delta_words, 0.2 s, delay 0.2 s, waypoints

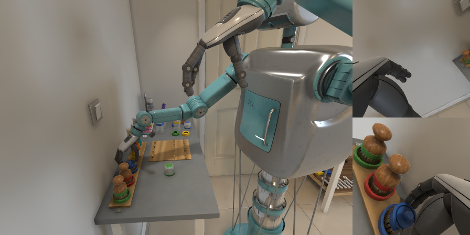R -253 509 733, -1 100 -1, -85 -1 -52, 52, tips 15 11 125, 24 77 126, 7 78 126. L 77 78 363, 0 100 0, 98 0 22, 96, tips 15 12 123, 21 -106 124, 4 -106 125. Base. Camera 570, -2 37 93, 100 5 0

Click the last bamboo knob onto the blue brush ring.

R right 0 cw 1 open 12t500496500i500508500m500508500 L right 0 B500500500
